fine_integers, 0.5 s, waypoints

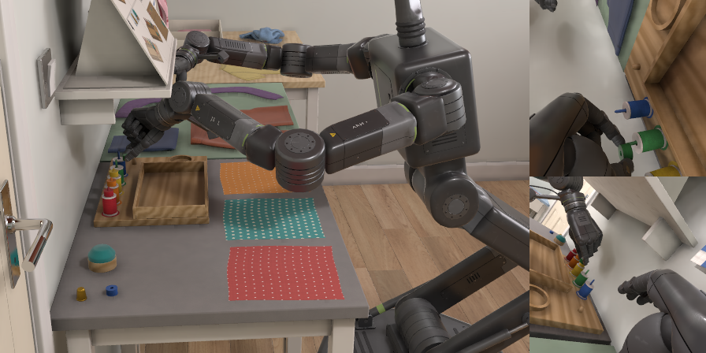R 641 -259 909, 27 50 -82, 39 72 57, 96, tips 15 -12 123, 21 106 124, 4 106 125, -13 107 122, -28 104 102. L 722 42 875, 68 14 -71, -20 98 1, 6, tips 15 -32 124, 16 -61 125, 7 -45 63, -10 -43 56, -22 -42 51. Base. Camera 580 1683 1478, -9 -92 -38, -99 10 0
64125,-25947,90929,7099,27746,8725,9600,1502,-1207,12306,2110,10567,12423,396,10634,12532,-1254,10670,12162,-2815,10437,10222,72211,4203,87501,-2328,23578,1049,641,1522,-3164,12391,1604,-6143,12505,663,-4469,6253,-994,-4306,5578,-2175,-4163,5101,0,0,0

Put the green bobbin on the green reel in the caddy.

64123,-25969,90907,7094,27750,8718,9600,1492,-1200,12307,2113,10562,12425,393,10631,12533,-1256,10666,12164,-2816,10434,10224,74806,2506,87288,-2354,23534,1027,0,1560,-4096,12158,1646,-5164,12178,662,-4471,6246,-1006,-4334,5558,-2111,-4088,5171,34,-24,8
